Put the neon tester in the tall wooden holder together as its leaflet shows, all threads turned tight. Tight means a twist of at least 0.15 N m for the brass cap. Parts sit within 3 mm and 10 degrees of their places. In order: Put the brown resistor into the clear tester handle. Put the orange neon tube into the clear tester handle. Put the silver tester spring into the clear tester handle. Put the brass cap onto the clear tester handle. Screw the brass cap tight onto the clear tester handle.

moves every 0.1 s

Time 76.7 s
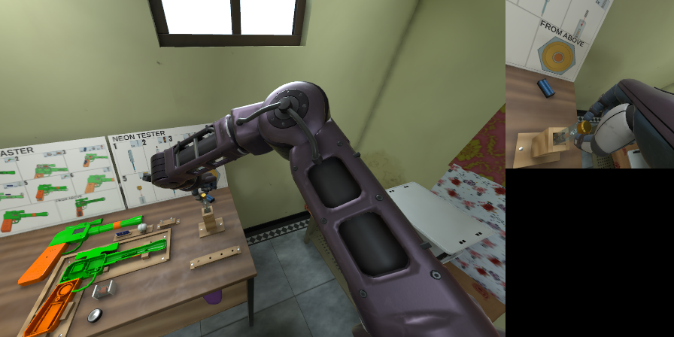C537 R462599338501600500525500597010t512523604i513556606m506536558r491534551l482534546e516526302

R501500500500445500500i500499500m500500502r500500502l501499503e555513519
R501499499500437500500
R501499499500438500500r500500502
R500499499500442500500m499500502l500500501
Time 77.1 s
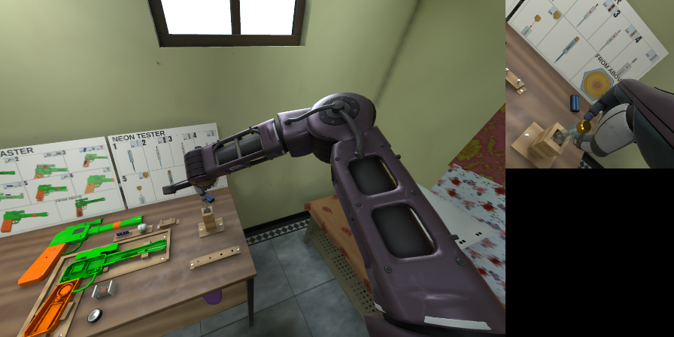C537 R462599338501600500453500588010t513523604i513555606m506536560r491534553l482533549e535531308

R499500499499446500500r500500502
R499499500499449501500
R499499500500451501500m500501501
R499499500500452501500
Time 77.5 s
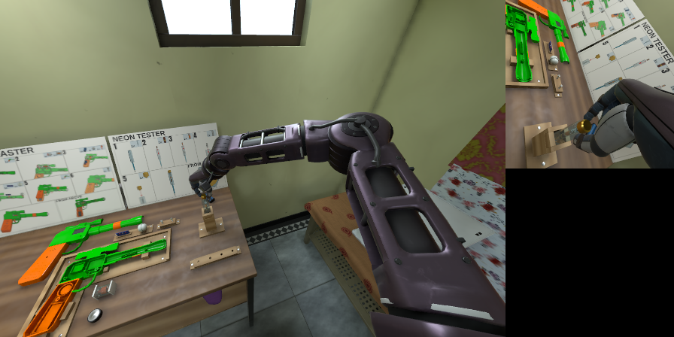C537 R462599338501600500408501539010t513523604i513555606m505536561r491534555l482533550e545540311

R499500499500449500500m500501501
R499500499499445500500
R499500499499440500500
R499500498499440500500e447512498
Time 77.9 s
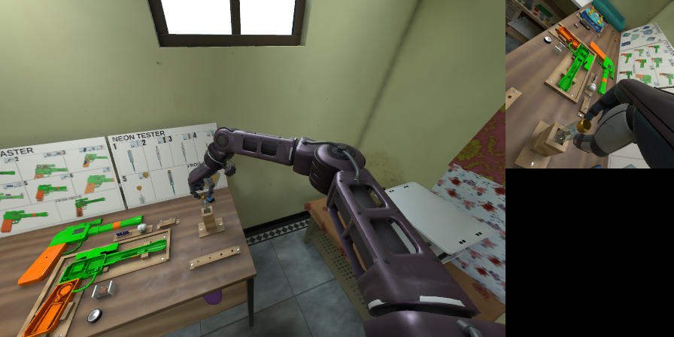C537 R462599339501600500404501471010t513523604i513555606m505536562r491534555l482533550e539555313

R499500497500456501500
hold
hold
R500499499501499499500
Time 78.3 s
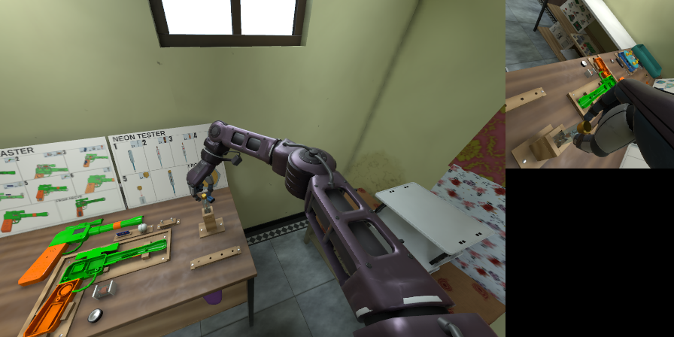C537 R462599338500600500422500437010t513523604i513555606m505537562r491534555l482533550e528556312

hold
hold
Rt500505500i500494500e498494500
R499499499500503499500
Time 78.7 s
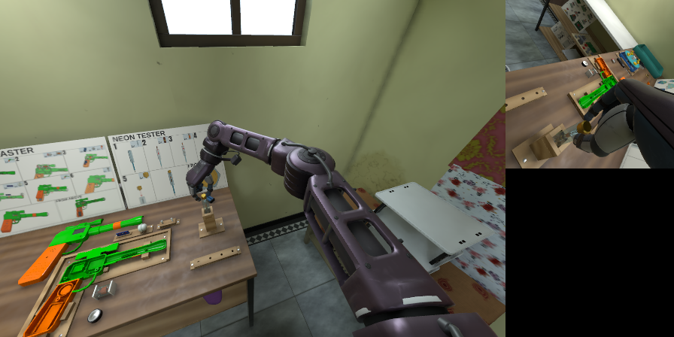C537 R462599338500600500423500436009t513524604i513554606m505537562r491534555l482533550e528555312

R499499500501518499500i500493500
R500500500501535500500t500501500i500496499
R501500499501546500500t500507498i501491497m500500499r500500499e543481501
R501500498500549501500t502514495i503486494m500500497r500500497l500500498
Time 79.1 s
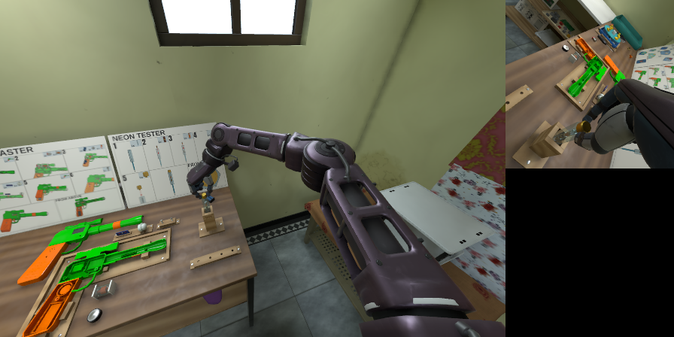C537 R462599338502600501405502468005t512526605i513551606m505537562r491534555l482533550e538550313

R500499498501549501500t503517494i503483493l501500498e523460493
R500499498501549501500m500500497
R499499498501546501500m500500497r500500498l501501498e489440482
R498499498501544501500r500500498
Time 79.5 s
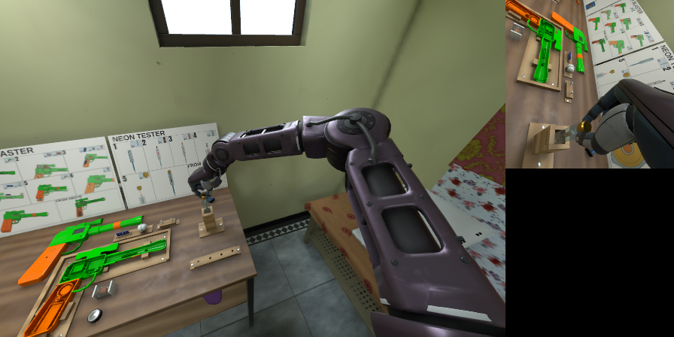C537 R462599338501600501405501530004t512527604i513550605m505537558r492534552l483533548e542534309

R499499498501542501500m500500497r500500498l500500498
R500498498501540500500e456454470
R500499499500539500500m500500498r500500498l500500498e471479483
R500499499501542500500t504515495m500500498e485500498
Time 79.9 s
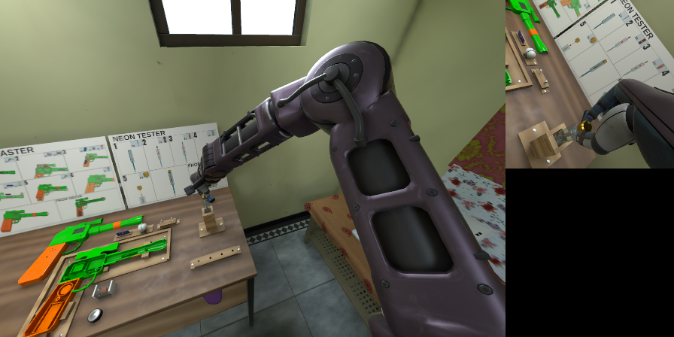C537 R462599338501600500433501574004t511527604i513550605m505537555r492534550l482533545e528516299

R499499499501546501500e490513507
R498499498502548500500m500501498r500501498l500501498e488522511
R498499498501549500500e484529512
R498499499501549500500e479530510
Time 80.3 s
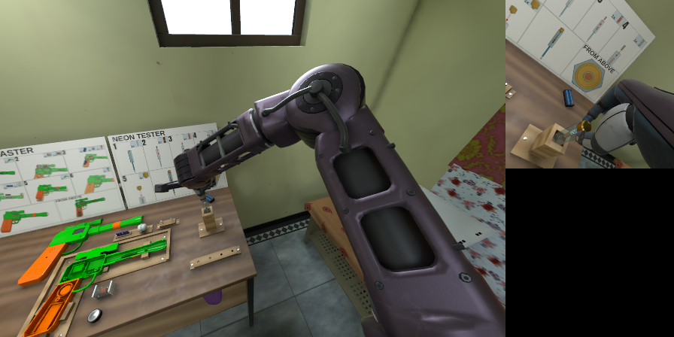C537 R461599338500600500487500599004t512527604i513550605m505538553r492535548l482534543e523523302

R499499500501545500500e478531509
R499499499501530499500
Ri503484494r500501500l500501500
hold
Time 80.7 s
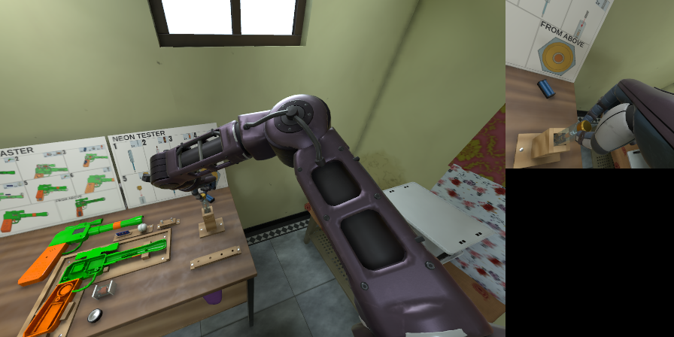C537 R462599338501600501529499596004t512527604i513550605m505538553r492535547l482535543e517531304

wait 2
Rt502511497i501489496
Rt501503499i500497499
Rt500499500i500501500
Rt500497500i500503500
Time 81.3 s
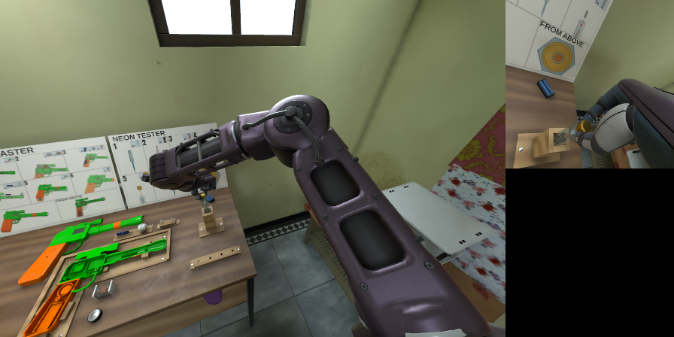C537 R461599338501600501529499596007t512525604i514552606m505538553r492535547l482535543e517531304

Rt500496500i500503500
Rt500497500
Rt500499500i499503500m500500502r500500501l500500501
Rm500499505r500499504l501498504
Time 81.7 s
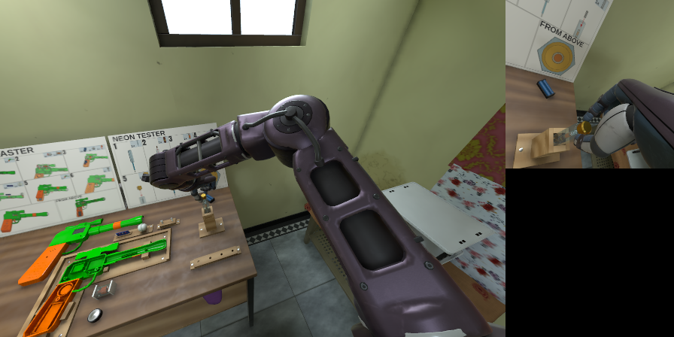C537 R461599338501600501529499596011t512523604i513555606m505538554r492535548l481535543e517531304

R500499499500495500500m500499504r500499503l500499503
R500500499499474500500m500498504r500499505l500498504e520494503
R500500499499452500500m500499503r500499504l500499503
R501500499499439500500m500499503r500499504e550498509
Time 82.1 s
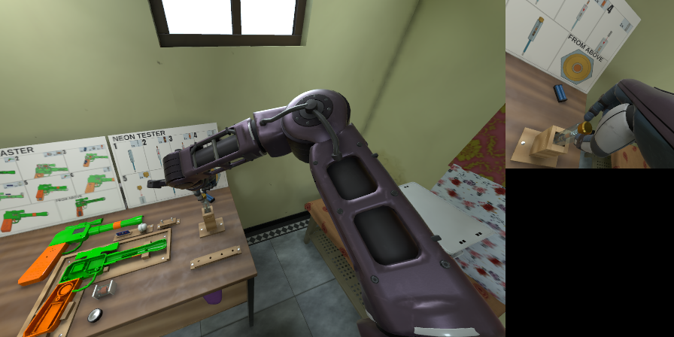C537 R461599338501600500489500599010t512523604i513556606m505536559r492534554l482533548e524529306

R501499499499437500500m500500502r500500502
R500499499499441500500m500500502l501500501
R499500499500445500500r500500501e534514506
R499500499500449501500l500500501
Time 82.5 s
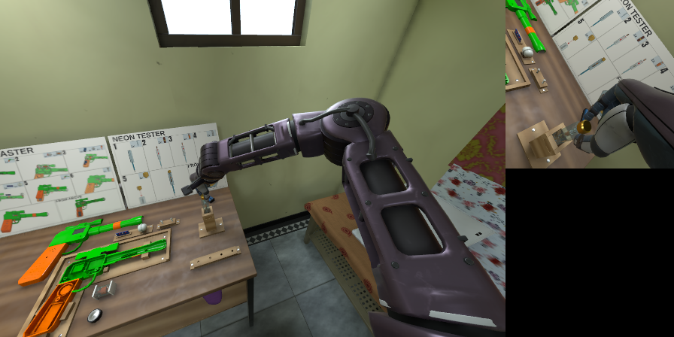C537 R461599338502600501424501565010t512523604i513556606m505536561r492534555l482533549e540532309

R499499499500452501500m500501501
R499499499499454501500e513534509
R499499500499452500500m500501501
R499500499499449500500
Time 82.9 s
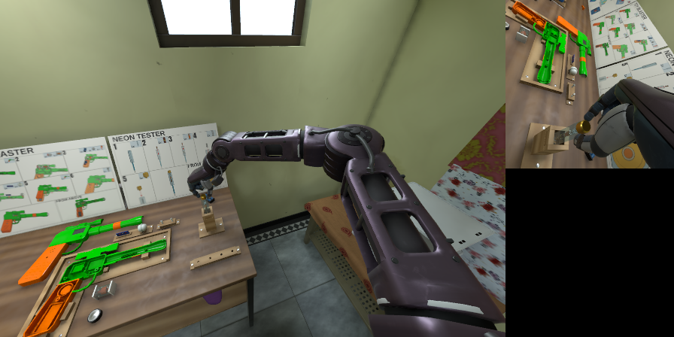C537 R461599338502600501400502509011t512523604i513556606m505536562r492533556l482533550e544544312

R499500499499444500500
R499500498499439500500e455528502
R498500498500445501500e448509498
R498499497500465501500
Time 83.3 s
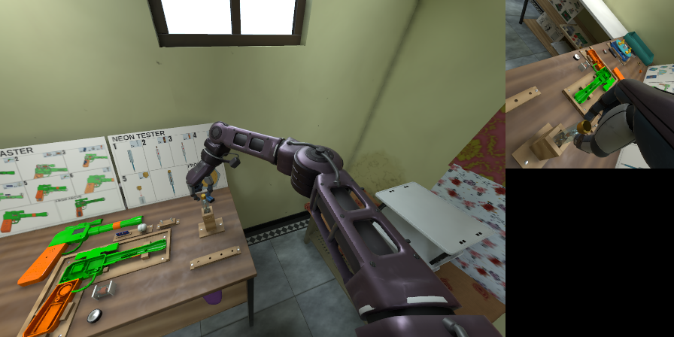C537 R461599338500600500419500441011t512523604i513556606m505537562r492534556l482533550e531555313

hold
hold
hold
R500501500t500503500i500495499
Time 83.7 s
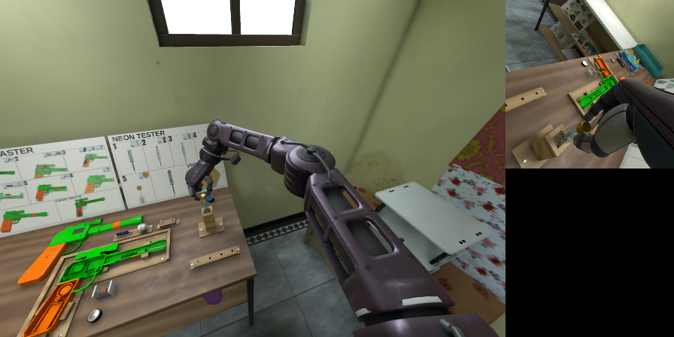C537 R461599338500600500423500437011t512523604i513556606m505537562r492533556l482533550e527554312

R500501500500503499500t500504500i500493499
R501501500501518499500t500504500i500494500e521492502
R502500500501534499500t500504500i500496500
R502499499501545500500t501503499i501497499
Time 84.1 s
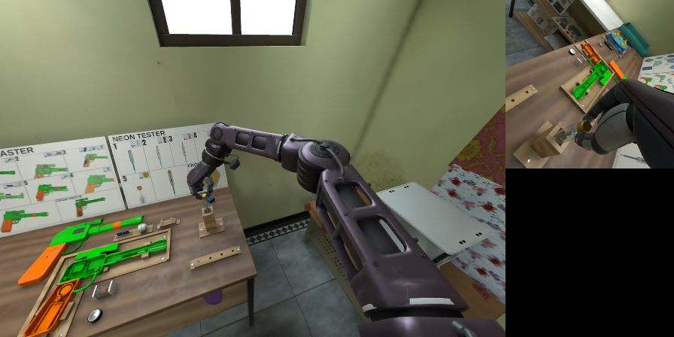C537 R462599338502600501408502460005t512526605i513552606m505537562r492534556l482533550e534552313

R501500499501549501500t502509497i502491496m500500498r500500498l501500498e535472497
R500500499501550501500t503514495i503484494m500500497
R500499499501549501500t502514495i502484494r500500497
R499499498501547501500m500500497l500500498e489441482
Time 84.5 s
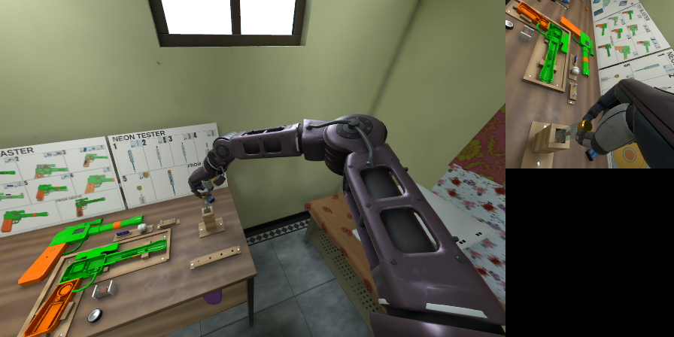C537 R462599338502600500403502523003t512528604i513551605m505537560r492533553l483533548e543539311

R499499498501544501500r500500498
R500499498501541501500m500500497r500500498l500500498
R500498499501539501500t503514495r500500498l501500498e451450467
R500498499500538500500e464473477
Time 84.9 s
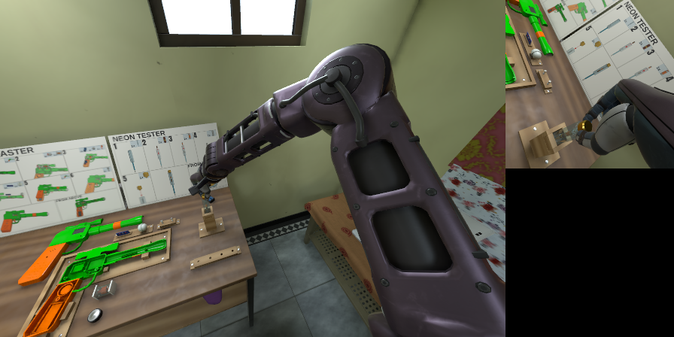C537 R462600338501600501427500569003t512528604i513551605m506537557r492533551l483533545e529517300

R500499499500541500500m500500498r500500498l500501498e482496494
R499499499501546501500e491511505
R499499499502549501500e491520511
R498499499501549501500m500500498r499501498l500501499e487527513
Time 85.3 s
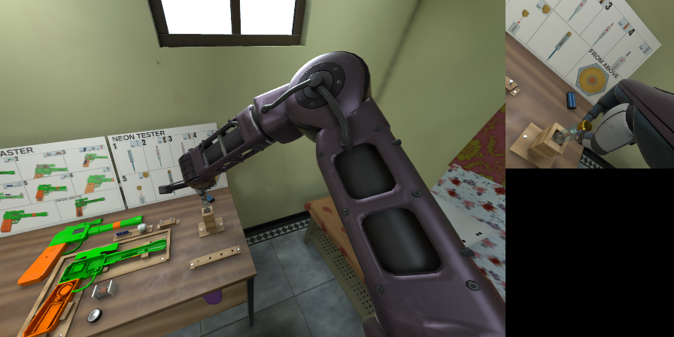C537 R462599338501600501478499598003t513527604i513551605m506537555r492533549l482534544e523518300

R498499499500548500500e484532514
R499499499500546500500e482535513
R500500499500531500500
hold
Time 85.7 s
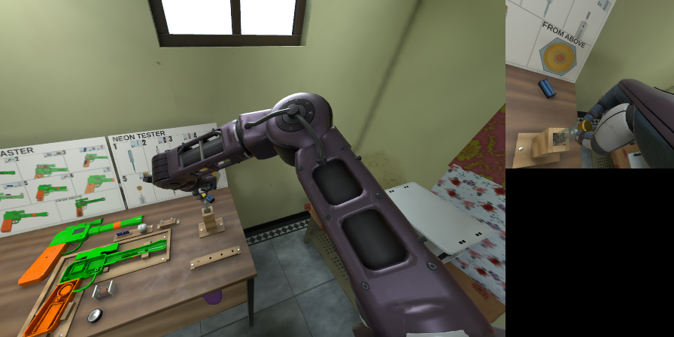C537 R462599338501600500528499596004t513527604i513550605m506537553r491534548l482535543e518530304

Rm500501499r500501499
hold
hold
Rt501507498i501492497
Rt500499500i500499500m500499501r500499500
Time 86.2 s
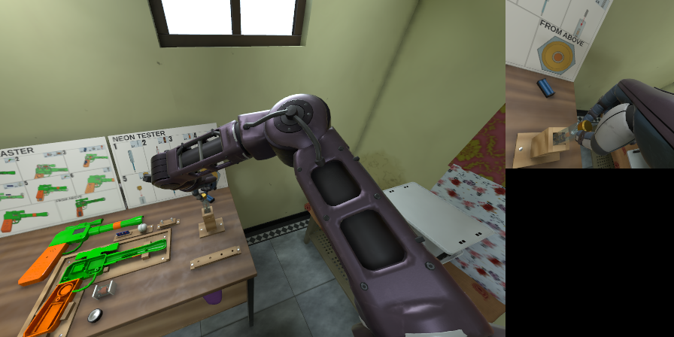C537 R462599338501600500528499596005t512526604i513551605m506538553r492535547l482535543e517530304

Rt500498500i500502500
Rt500498500i500503500
Ri500502500
hold
R500499499500488500500i500501500m500500502r500500501l500500501
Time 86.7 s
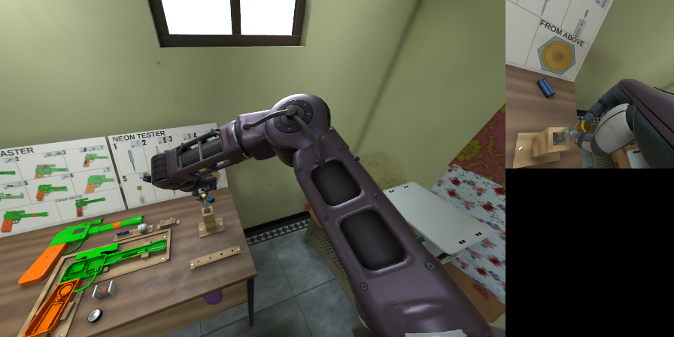C537 R462599338501600500528499596008t512525604i513554605m506537553r492534547l482535543e517530304

R500499500500465500500i500501500r500501504l500499503e527493504
R500500499499446499500t500499501m500500505r500500504
R501500498499437499500
R500500498499438500500m500500504r500500502l500500501
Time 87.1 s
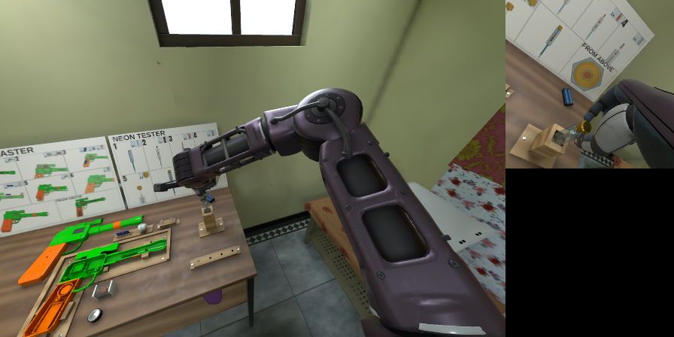C537 R462599338502600500471501596009t512524604i513555605m506537558r492534551l482534546e530529307

R500500499499442501500i500501500m500499503r500500502l500500501
R500499499499446501500m500499503l500500501
R499499499500449500500m499500502r500500502l500500501
R499499500500452501500l500500501
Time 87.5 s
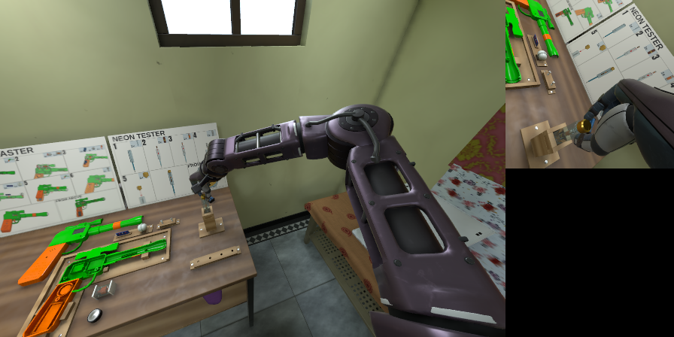C537 R462599338502600501415501553009t512524605i513556605m506536561r492534553l482534547e543536310

R498500500499452501500m500501501r500500502l500500501
R499500500499449500500l500500501
R499500499499445500500l501499502
R499500498500440500500
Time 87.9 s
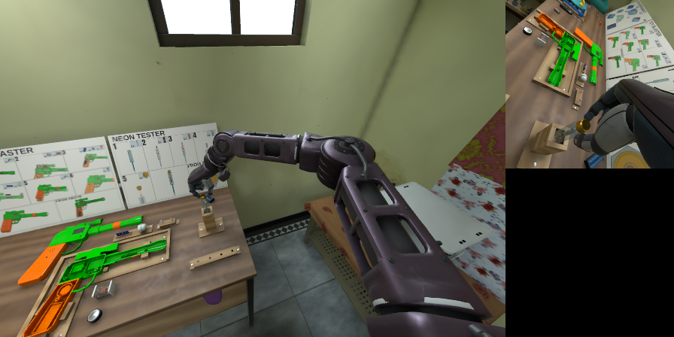C537 R462599339502600500400502490010t512524605i513556605m506537562r492534555l482534549e542552313

R499501497499439500500e447513498
R499500498500456500500
R498498498500478500500
hold
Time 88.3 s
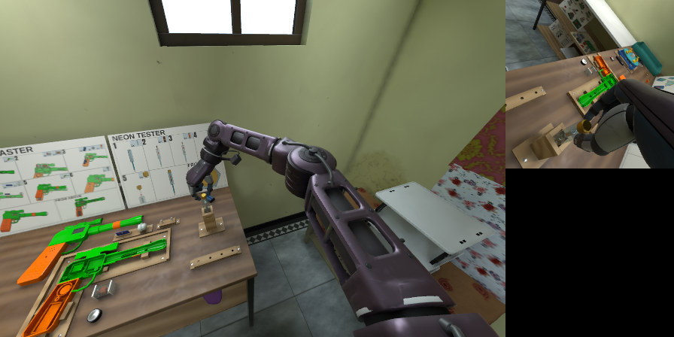C537 R462599338500600500422500437010t512524605i513556605m506537562r492534555l482533550e528555312

hold
hold
R500500500t501506500i500495500e501495499
R500500500501503500500e505493500
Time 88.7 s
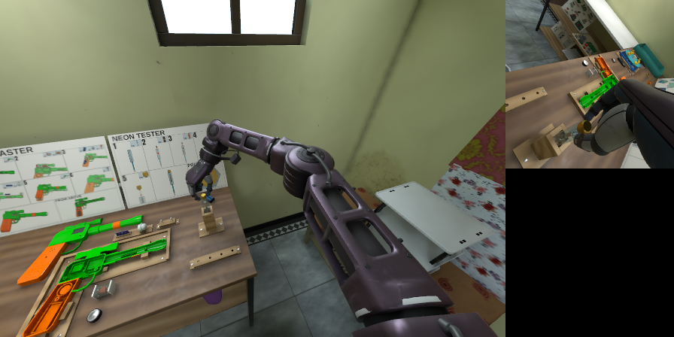C537 R462599338501600500423501437009t512525605i513555605m506537562r492534555l482533550e527555312

R501499500501518500500t500506500i500495500e523492502
R501500500501535500500t500503499i500497499
R502500499501545501500t501509497i501491497m500500499r500500499l500500499e545481500
R501500498501548501500t502515494i502485494m500500497r500500497l500500498
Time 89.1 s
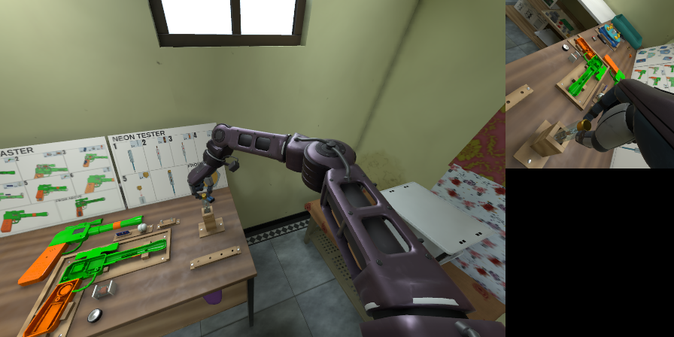C537 R462599339501600501405502468004t512528605i513553605m506537562r492534555l482533549e538551313

R500499498500549501500t503517494i503484494e523460492
R499499498500549501500t503515494m500500497l501500498
R499499498501546501500m500500497r500500498l501501498
R498499498501542501500r500500498e469436475
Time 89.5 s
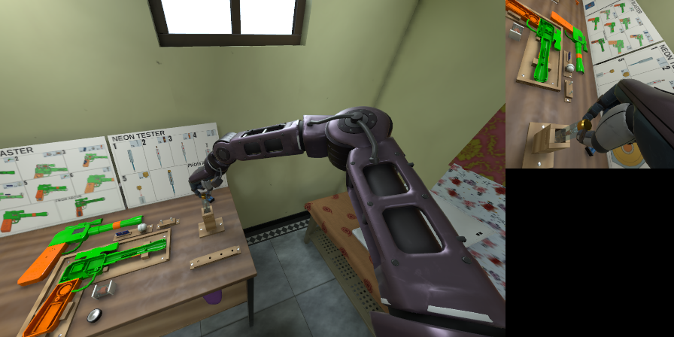C537 R462599338501600501405501530003t511529604i514552605m506537558r492534552l483533547e542533309

R499499498500540501500t504515495m500500497r500500498l500500498e457441471
R500498499500539501500e461458474
R500499499500538500500m500500498r500500498l500500498e476483487
R499499499501541500500m500500498r500500498e488502500
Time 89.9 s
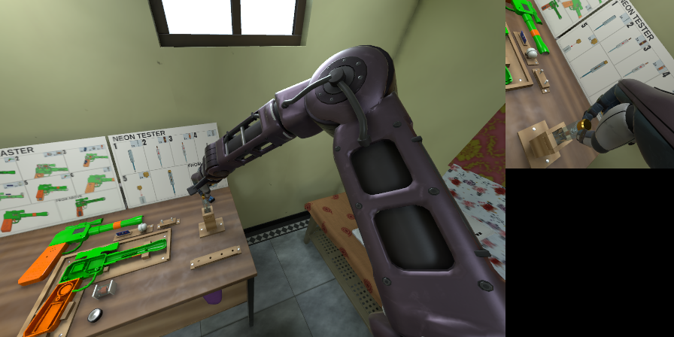C537 R463599338501600500431500572003t512529604i514552605m506537555r492534550l482533545e530517300

R498499499501545501500e492516509
R498499499501548501500e489524512
R498499499501549501500m500501498r500501499l500501499e484528512
R499499499500550500500
